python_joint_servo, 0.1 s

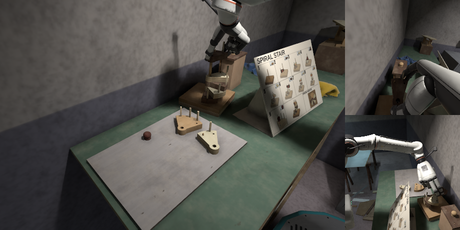R joints 3 34 75 -73 85 113, 751 -220 1078, 40 -22 -89, -44 -90 2, 93, tips 21 10 177, 34 124 178, 9 124 178, -15 61 79, -31 60 72. Torso joints 530. Base. Camera 525 635 1349, 38 -73 -56, -89 -46 -1
arm.servo_j([0.058, 0.585, 1.311, -1.275, 1.485, 1.980])
arm.gripper.move(0.093)
arm.move_thumb(0.021, 0.010, 0.177)
arm.move_index(0.034, 0.124, 0.178)
arm.move_middle(0.009, 0.124, 0.178)
arm.move_ring(-0.015, 0.061, 0.079)
arm.move_little(-0.031, 0.060, 0.072)
torso.move(0.530)
base.move(0.000, 0.000, 0.000)

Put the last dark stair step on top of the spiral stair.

arm.servo_j([0.059, 0.588, 1.319, -1.276, 1.474, 1.993])
arm.gripper.move(0.077)
arm.move_thumb(0.023, 0.040, 0.174)
arm.move_index(0.033, 0.110, 0.178)
arm.move_middle(0.009, 0.108, 0.176)
arm.move_little(-0.030, 0.059, 0.072)
